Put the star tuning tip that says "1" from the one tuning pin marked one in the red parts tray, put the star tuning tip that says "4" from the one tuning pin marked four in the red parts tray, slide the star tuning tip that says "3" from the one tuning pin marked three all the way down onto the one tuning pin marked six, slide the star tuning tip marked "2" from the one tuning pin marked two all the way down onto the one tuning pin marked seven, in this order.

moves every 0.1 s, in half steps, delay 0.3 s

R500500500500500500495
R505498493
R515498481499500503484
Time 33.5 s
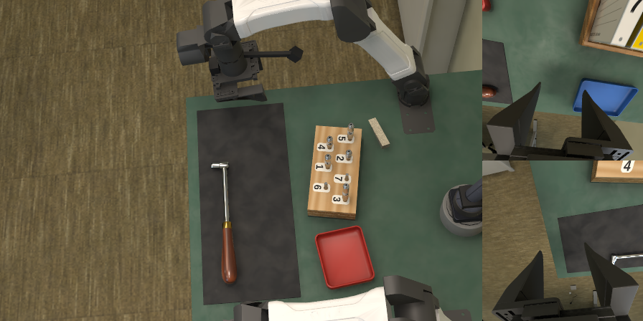C564 R483864470503600500505500400075 L491867322503600500506500400075

R531494464501500506500
R545490443500500509484
R556488426499500512500
R562486419500500513489
R566488414501500515500
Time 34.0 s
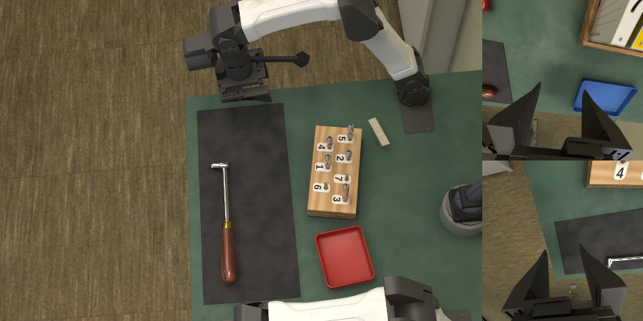C564 R488864463500600500506500400041 L491867322503600500506500400075

R568490413499500516500
R566494419500500513500
R561494426499500512500
R548496441500500509500
R534496457499500507500
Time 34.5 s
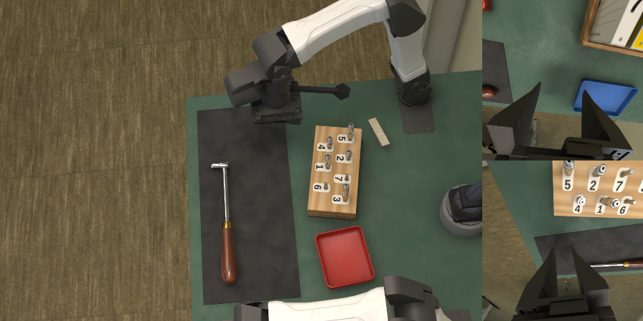C564 R504861441488599499506500400030 L491867322503600500506500400075

R523498470
R515498481500500504500
R509500491
hold
hold
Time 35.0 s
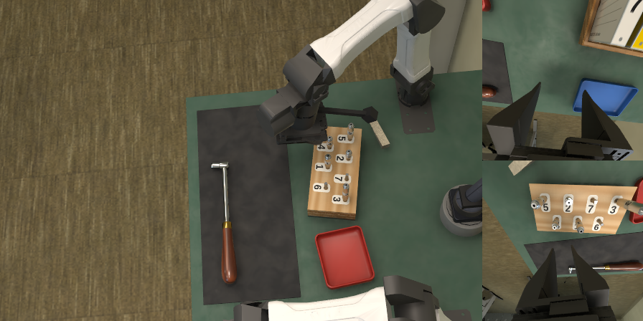C564 R512860431483599499505500400030 L491867322503600500506500400075

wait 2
R507500487496500502500
R515502477493500504500
R520512469491498505500
R520522469490498503500
R515538477492500502500
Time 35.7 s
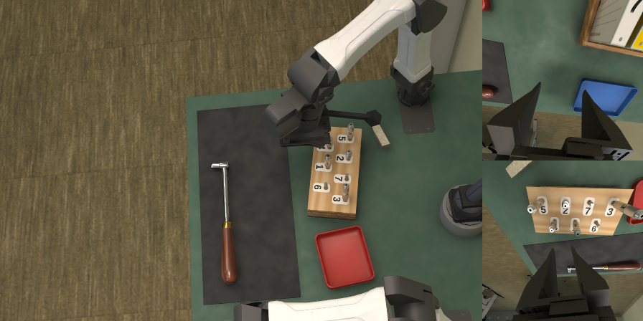C564 R514861428482598497505498400030 L491867322503600500506500400075

R509546482495500503500
R504544491496500502500
R502534495
R501524497
R501516497
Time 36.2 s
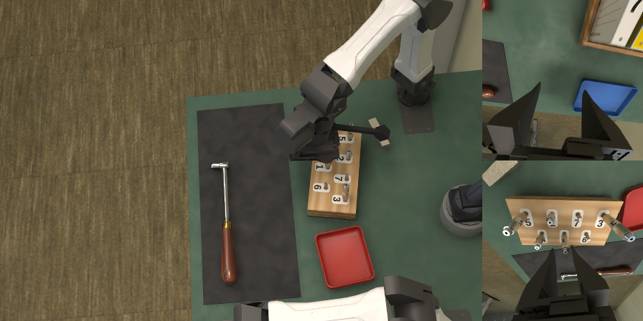C564 R517869423480598492506493400030 L491867322503600500506500400075

hold
hold
hold
R504504500501500497470
hold
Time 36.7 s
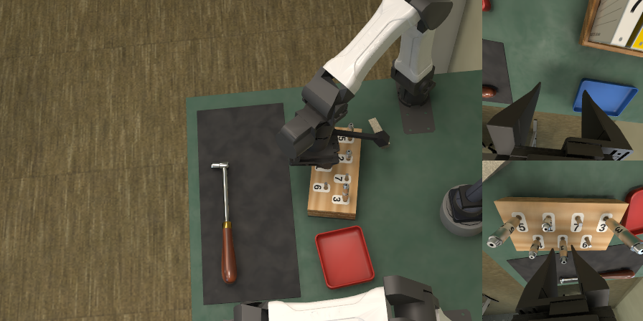C564 R517872423479597491506492401030 L491867322503600500506500400075

R503504501
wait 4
R501504502502500499500
hold
hold
R499488503500500500500
R496470500
R499456489
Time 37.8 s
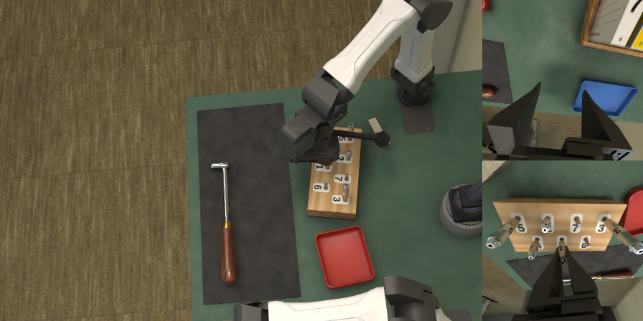C564 R517872423480597490506491401012 L491867322503600500506500400075

R501448477
R505446453
R510448427
R511456418
R512466419501500497500
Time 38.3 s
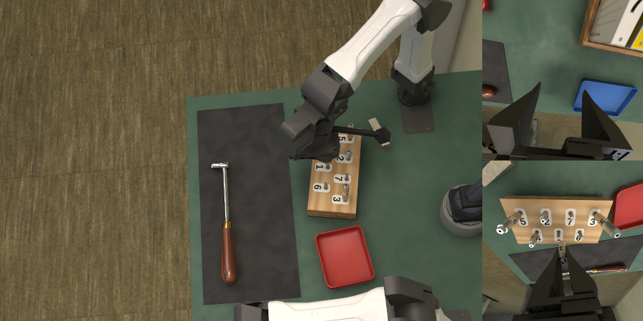C564 R517862418480597490506491401012 L491867322503600500506500400075

R511490422
R511516420
R511540418
R513554412499500498500
R516558413
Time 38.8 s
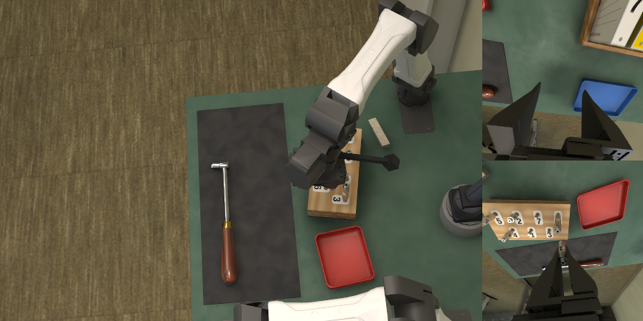C564 R519858398481598490506491401012 L491867322503600500506500400075

R517556415
R515550425
R511542438502500499500
R508530455
R506522468
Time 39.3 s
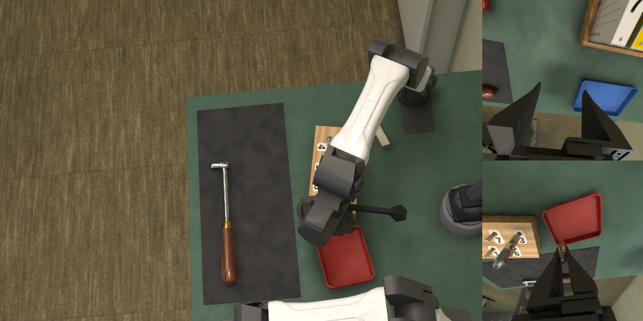C564 R523871378482598490506490401012 L491867322503600500506500400075

R505514479500500500500
R504510487
hold
hold
hold
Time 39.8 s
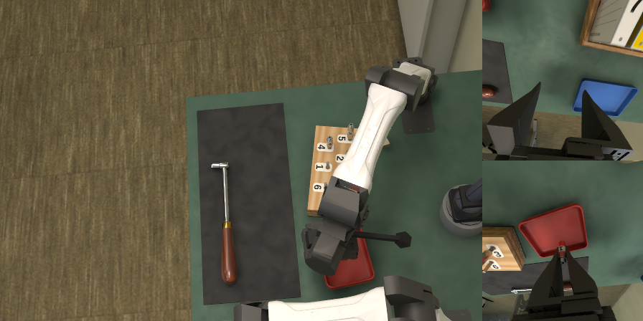C564 R525876370483598490505491401012 L491867322503600500506500400075

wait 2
R503514496
R504526495498500501500
R504538498
R502536499
R500526496
R500518496498500501518
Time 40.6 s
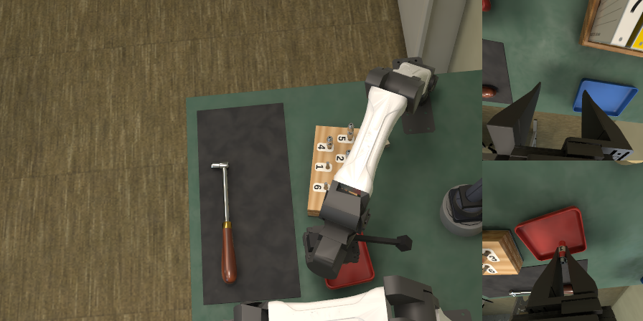C564 R525880370483598490506491401012 L491867322503600500506500400075

R501512497
hold
hold
hold
hold
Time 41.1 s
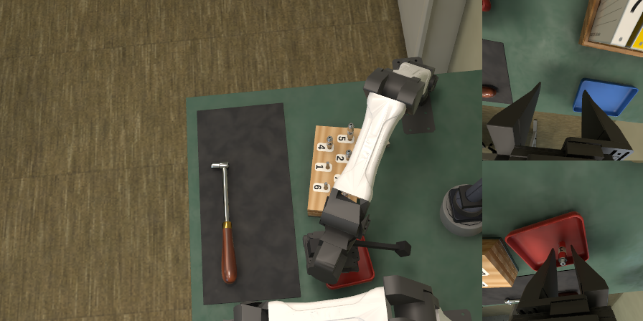C564 R525885369482598489506490401030 L491867322503600500506500400075

R497482499
R493460499498500501500
R496438505
R496426518
R492422545
R489424571500502500500
R490428589
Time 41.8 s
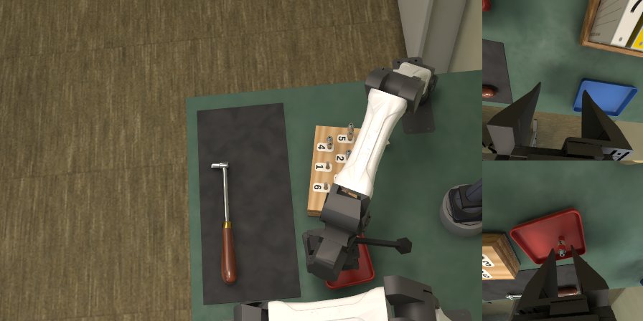C564 R525877370482598489506490401030 L491867322503600500506500400075

R493434596
R496444601501498502500
R498454605
R495470608
R490488611500500500500
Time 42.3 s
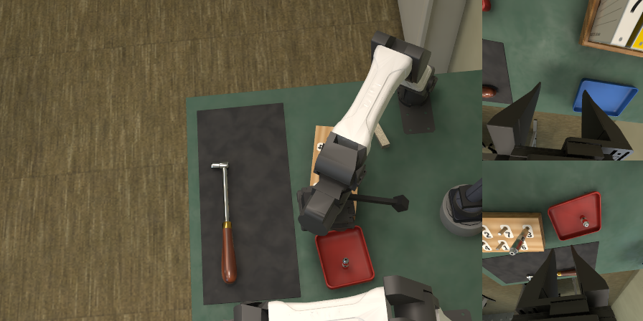C564 R522860389481598489505490401030 L491867322503600500506500400075

R486506617501500502500
R485514614
R490518602
R494516589501500502500
R498512566
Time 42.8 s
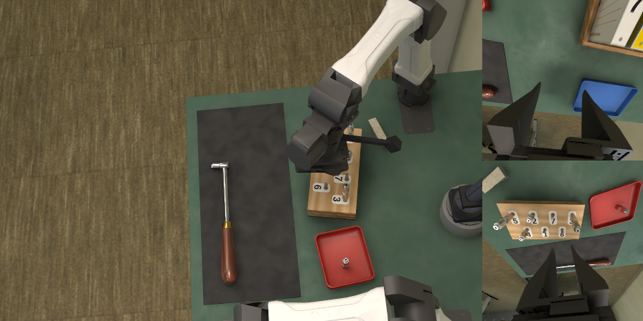C564 R519856417480598491505491401030 L491867322503600500506500400075

R498508544
R500506527
R502504517
R500502509
hold
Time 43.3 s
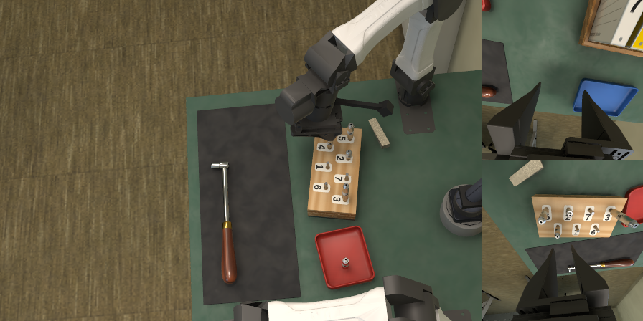C564 R518859434479597491506492400030 L491867322503600500506500400075

hold
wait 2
R500514500
R502528499
R504550498500498500500
R501560497
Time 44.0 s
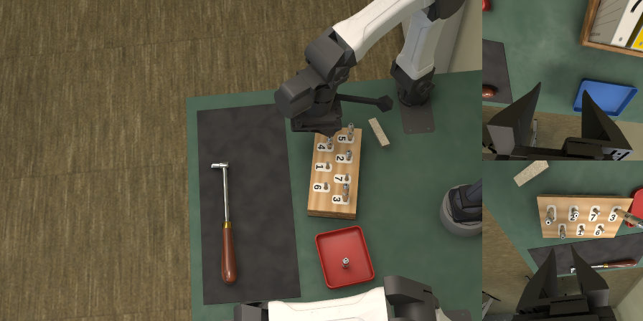C564 R518859436479597491505492400030 L491867322503600500506500400075

R500556496
R500542496
R500528496
R501520497
hold
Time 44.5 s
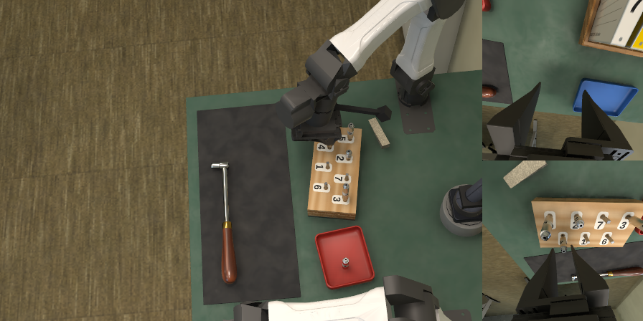C564 R518871435479597491506492400030 L491867322503600500506500400075

hold
hold
R502502499502500499470
hold
hold
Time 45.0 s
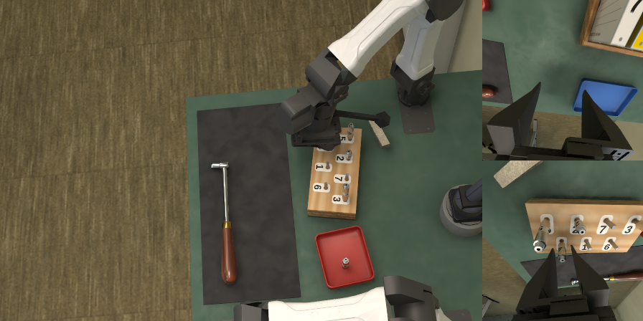C564 R518874435479597491506492401030 L491867322503600500506500400075

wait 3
R499486498498500501500
R497470495
R499454485
R499444471500500500500
R506442443
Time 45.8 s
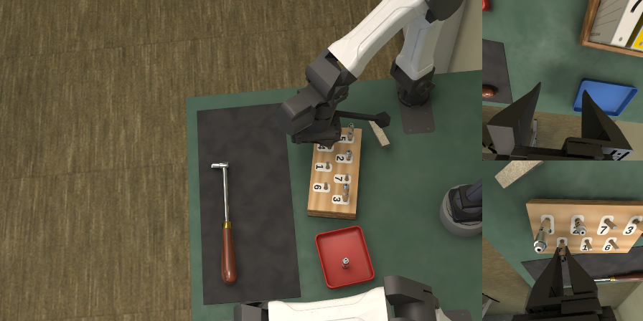C564 R518873435479597492506493400012 L491867322503600500506500400075

R513448417499500498500
R516450400
R513452394499500498500
R514458396499500498500
R516474404501500497500
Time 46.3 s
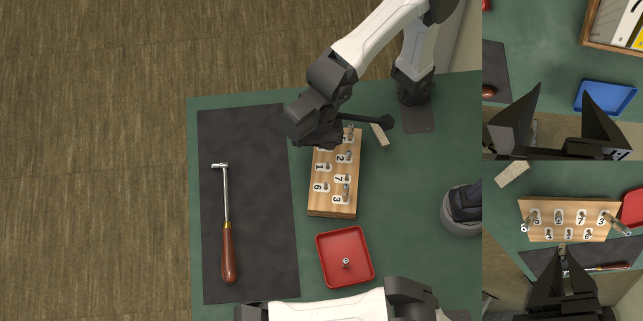C564 R519860422480597491506492401012 L491867322503600500506500400075

R514504418501500497500
R512536428501500497500
R511566434
R508584433501500497500
R508586437
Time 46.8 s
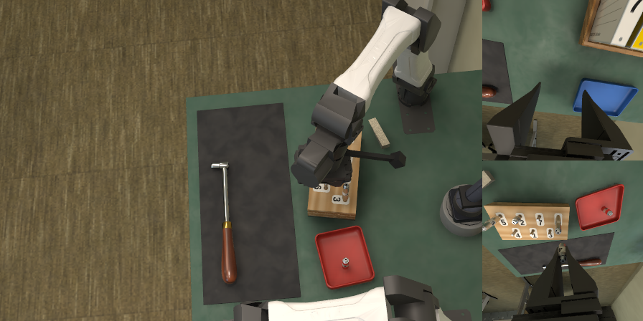C564 R522855398481598490506491401012 L491867322503600500506500400075

R509576448
R508556460
R505542470
R503526480
R503518487
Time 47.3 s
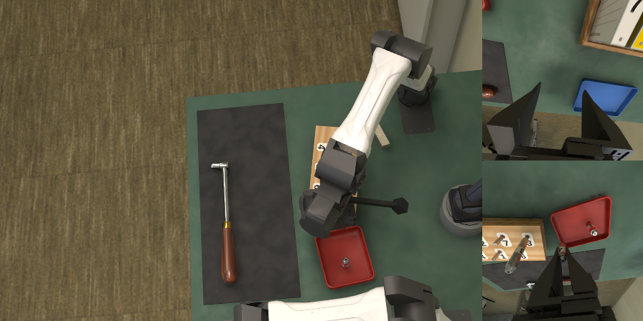C564 R524873383482598490506491401012 L491867322503600500506500400075

R501508493
hold
hold
hold
hold
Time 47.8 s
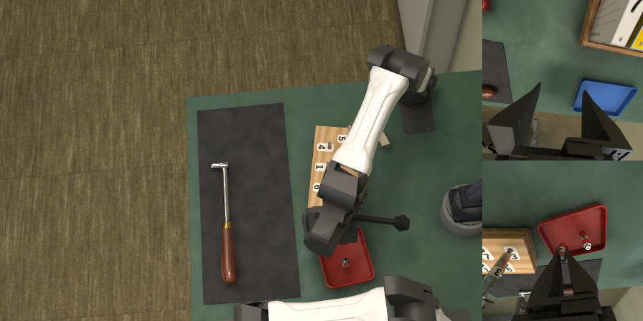C564 R525878380483598490506491401012 L491867322503600500506500400075

R501514497498500501500
R502528499
R505538502
R507538501501500502500
R504530500
R503522501500500500518
R501512502500500500500
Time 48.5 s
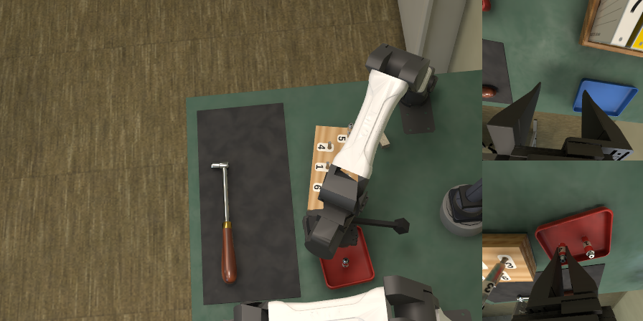C564 R526884380482598490506490401012 L491867322503600500506500400075

R503508501
hold
hold
hold
R500488500500500500500
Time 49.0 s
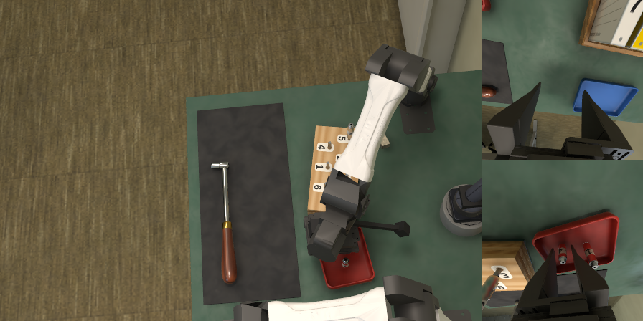C564 R526887380482598489506490401030 L491867322503600500506500400075

R498468501498500501500
R500446504
R500428513
R500412531
R498404548
R499404559
R501414558500500500500
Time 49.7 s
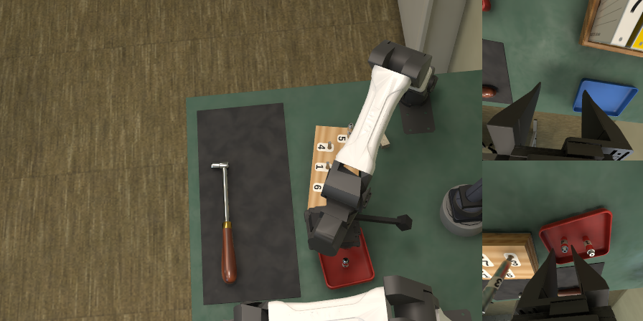C564 R526876382482598489506490401030 L491867322503600500506500400075

R505436558502500499500
R505458554502500499500
R505478545
R503494537
R502502526
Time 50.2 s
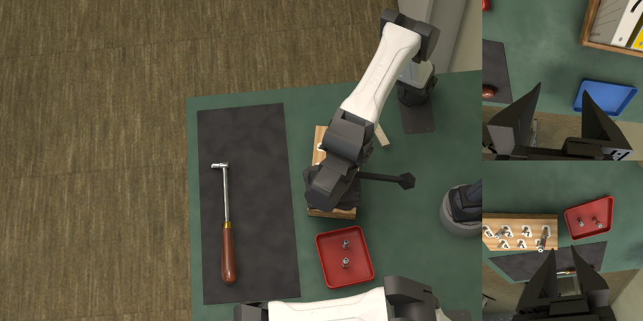C564 R526857396482598490506491401030 L491867322503600500506500400075

R499504516500500500500
R499502507
hold
hold
hold
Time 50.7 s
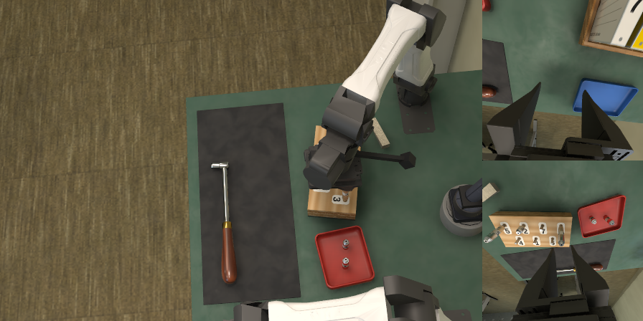C564 R526856403482598490505491401030 L491867322503600500506500400075

hold
R502510499
R502524499
R499542503
R497550504
R499548503
R500538500
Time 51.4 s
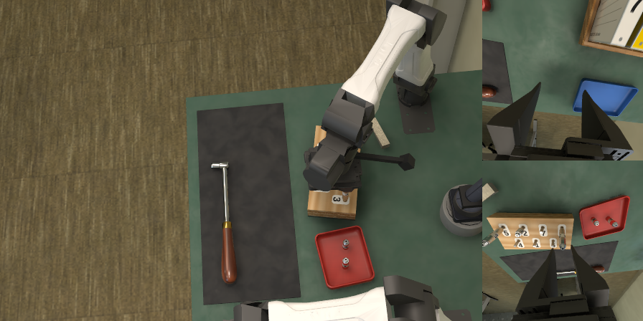C564 R526861403482598490505491401030 L491867322503600500506500400075

R499526498
R499516498
hold
hold
R501506502501500497470
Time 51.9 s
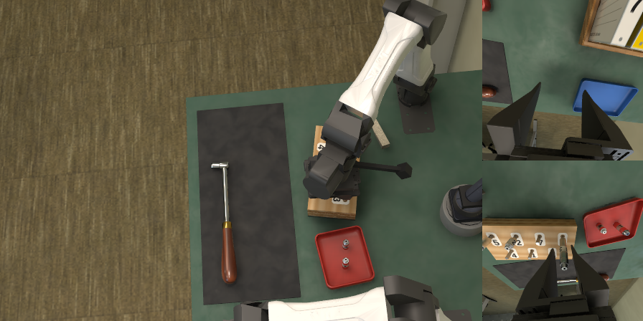C564 R526869403481598490506491401030 L491867322503600500506500400075

hold
hold
R501504502500500500500
hold
hold
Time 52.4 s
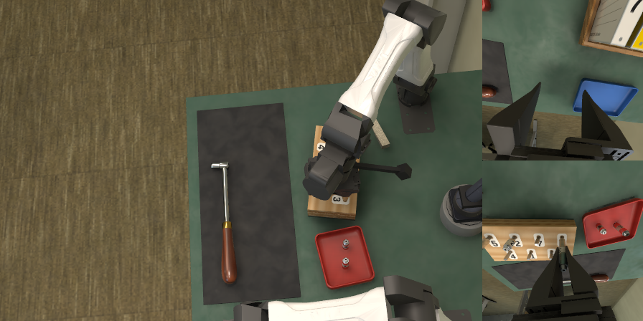C564 R526870403481598489506490401012 L491867322503600500506500400075

R503488501500500500500
R503470501
R494460505498502501500
R484458513
R466470526498506501500
R451482536499510503500
R453498536501510502500
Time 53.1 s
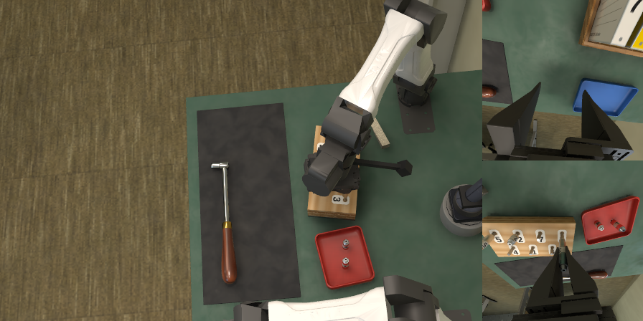C564 R525864404481598489505490401012 L491867322503600500506500400075

R470508525500506500500
R482514514
R491514505
R496508502
hold
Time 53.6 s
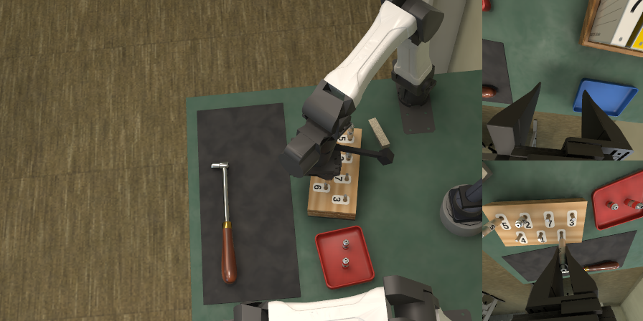C564 R516864411480598491499491400012 L491867322503600500506500400075

hold
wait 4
R498502496
R495506496
R495510498499502498500
R499512498
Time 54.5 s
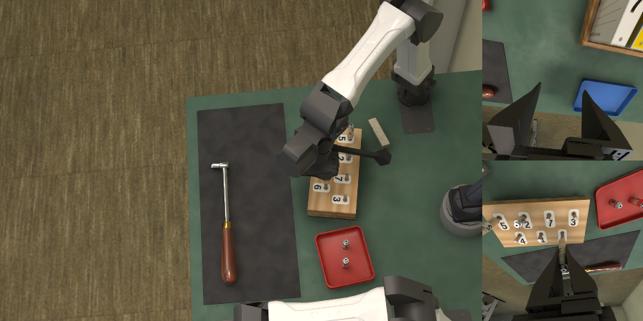C564 R516865411480598491499491400012 L491867321503600500506500400075

R502514499
R501516497
R499518498
R500520500
R498518501500500500500
